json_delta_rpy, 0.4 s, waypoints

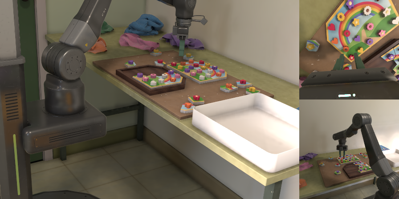R 644 79 86, 0 0 -100, -63 -78 1, 32. Base. Camera -519 -1417 632, 52 77 -38, 84 -54 4

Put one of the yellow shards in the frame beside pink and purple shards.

{"arm": {"position": {"x": 112.6, "y": 91.3, "z": -17.2}, "rotation": {"roll": 0.3, "pitch": -0.3, "yaw": -1.9}}, "base": {"forward": -0.1, "left": 0.0, "turn_left": 0.0}}
